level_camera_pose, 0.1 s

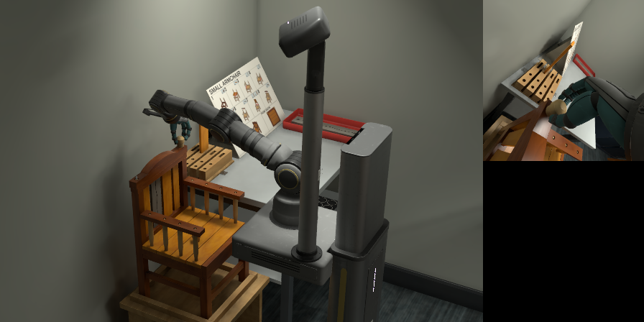R -217 1255 2500, 0 100 1, 59 -1 81, 31, tips 13 17 105, 18 61 106, 3 60 106. Base. Camera 1782, 0 47 88, 100 0 0
R446814875500600501559499581031t500500500i500500500m500500500 B500500500

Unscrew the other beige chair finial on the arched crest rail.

R446814875500600501560499580031t500501500
